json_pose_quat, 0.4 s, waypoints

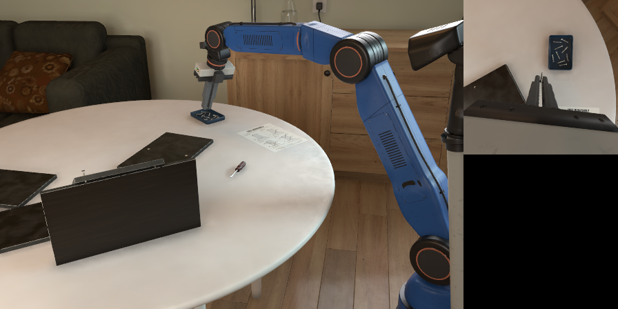R 1106 197 836, 34 9 -94, -3 -99 -11, 7. Camera -438 981 1457, 79 -45 -43, -51 -86 -4
{"arm": {"position": [1.106, 0.197, 0.836], "rotation": [0.052, -0.984, 0.026, -0.170], "gripper": 0.007}}

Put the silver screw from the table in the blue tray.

{"arm": {"position": [1.182, 0.151, 0.808], "rotation": [0.056, -0.979, 0.071, -0.182]}}
